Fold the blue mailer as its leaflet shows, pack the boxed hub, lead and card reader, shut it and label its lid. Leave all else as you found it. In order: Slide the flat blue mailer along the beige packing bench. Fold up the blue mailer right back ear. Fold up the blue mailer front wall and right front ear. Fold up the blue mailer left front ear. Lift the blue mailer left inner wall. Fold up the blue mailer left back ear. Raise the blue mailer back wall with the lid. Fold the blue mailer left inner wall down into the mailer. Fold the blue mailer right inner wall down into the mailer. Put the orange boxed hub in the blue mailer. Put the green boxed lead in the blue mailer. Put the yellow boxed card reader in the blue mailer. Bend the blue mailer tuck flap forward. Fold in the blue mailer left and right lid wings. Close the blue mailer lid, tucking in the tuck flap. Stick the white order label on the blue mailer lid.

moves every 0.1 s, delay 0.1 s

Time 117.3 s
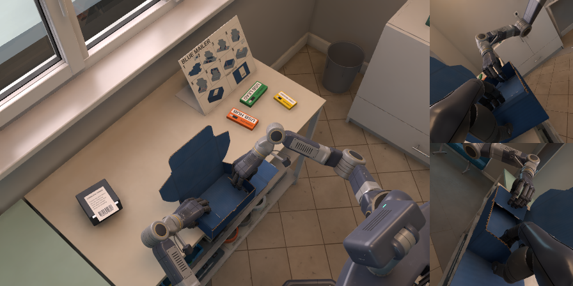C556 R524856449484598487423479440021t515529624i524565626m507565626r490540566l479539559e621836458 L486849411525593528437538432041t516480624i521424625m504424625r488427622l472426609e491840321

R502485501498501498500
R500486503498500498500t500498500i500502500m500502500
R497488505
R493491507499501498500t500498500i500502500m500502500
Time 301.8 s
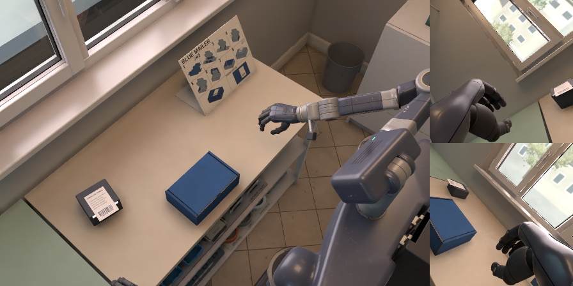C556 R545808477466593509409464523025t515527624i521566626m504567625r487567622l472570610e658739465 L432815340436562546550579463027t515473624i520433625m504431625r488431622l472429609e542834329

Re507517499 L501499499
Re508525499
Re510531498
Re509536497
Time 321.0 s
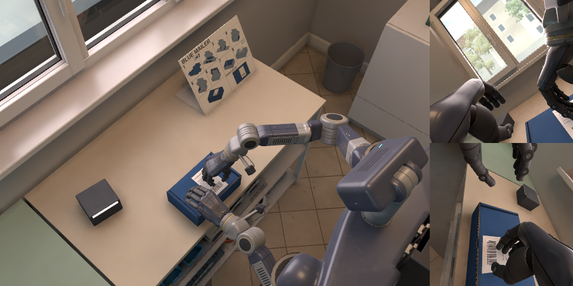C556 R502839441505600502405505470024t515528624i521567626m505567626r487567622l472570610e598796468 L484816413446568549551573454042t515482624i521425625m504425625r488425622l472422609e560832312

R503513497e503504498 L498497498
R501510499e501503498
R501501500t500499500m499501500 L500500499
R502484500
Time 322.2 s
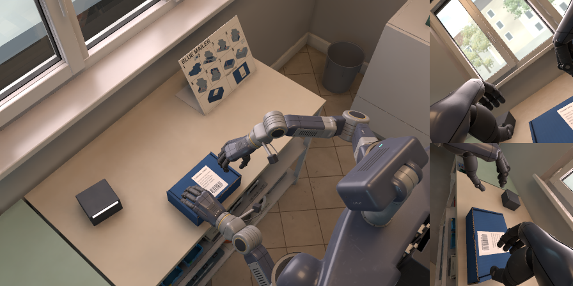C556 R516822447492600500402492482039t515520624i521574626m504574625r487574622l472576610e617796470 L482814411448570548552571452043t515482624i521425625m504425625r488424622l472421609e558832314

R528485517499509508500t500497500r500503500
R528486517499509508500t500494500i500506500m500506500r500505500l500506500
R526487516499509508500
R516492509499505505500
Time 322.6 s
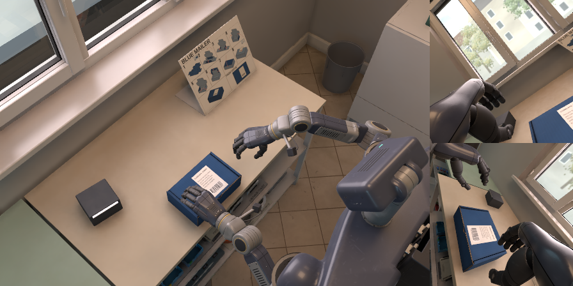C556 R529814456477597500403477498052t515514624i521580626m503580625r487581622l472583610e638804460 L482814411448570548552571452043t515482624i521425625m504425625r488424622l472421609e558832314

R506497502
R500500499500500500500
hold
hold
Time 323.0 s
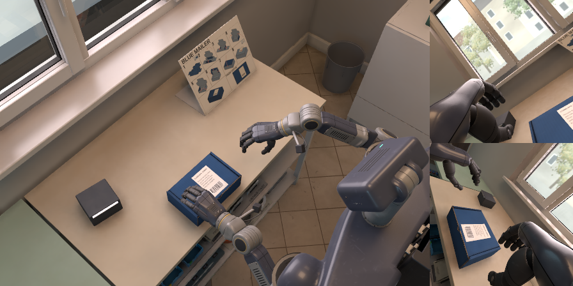C556 R532813458474596500404474501055t515512624i521582626m503582625r487582622l472585610e640804459 L482814411448570548552571452043t515482624i521425625m504425625r488424622l472421609e558833314

hold
hold
L501499498
hold
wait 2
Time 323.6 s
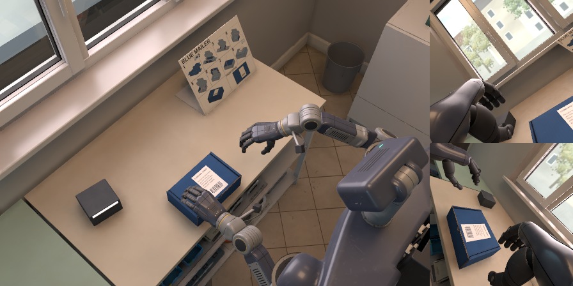C556 R532813458474596500404474501055t515512624i521582626m503582625r487582622l472585610e640804459 L482814411448570548552571452043t515482624i521425625m504425625r488424622l472421609e558832314

hold
hold
hold
hold
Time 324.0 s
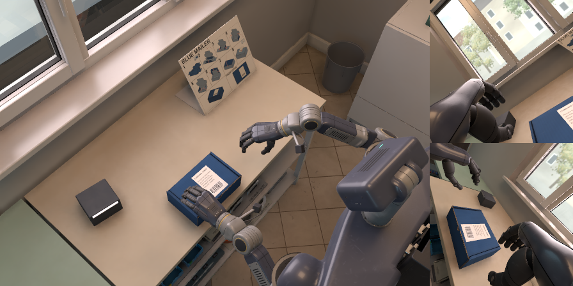C556 R532813458474596500404474501055t515512624i521582626m503582625r487582622l472585610e640804459 L482814411448570548552571452043t515482624i521425625m504425625r488424622l472421609e558832314

hold
hold
hold
hold
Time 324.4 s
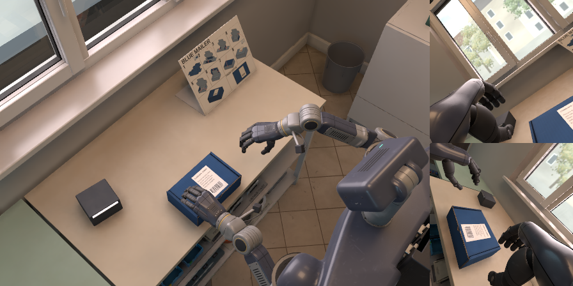C556 R532813458474596500404474501055t515512624i521582626m503582625r487582622l472585610e640804459 L482814411448570548552571452043t515482624i521425625m504425625r488424622l472421609e558832314

done
